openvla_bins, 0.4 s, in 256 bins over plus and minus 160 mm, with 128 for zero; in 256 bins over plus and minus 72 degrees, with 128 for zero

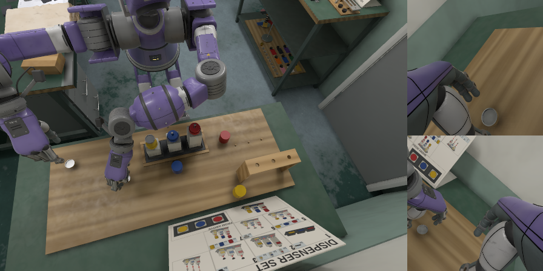R -401 39 534, -7 42 91, 42 83 -36, 32, tips 15 15 124, 15 79 125, 7 44 74, -10 40 66. L -280 132 673, -7 42 91, 25 -87 42, 57, tips 15 -11 124, 24 -83 125, 6 -83 125, -10 -40 66. Base. Camera 766, 7 -42 -90

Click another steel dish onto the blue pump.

128 128 128 128 128 128 84 128 128 128 128 128 128 128 128 128 128 128 128 124 135 141 128 128 129 151 128 128 128 128 128 128 128 128 128 128 128 128 128 128 128
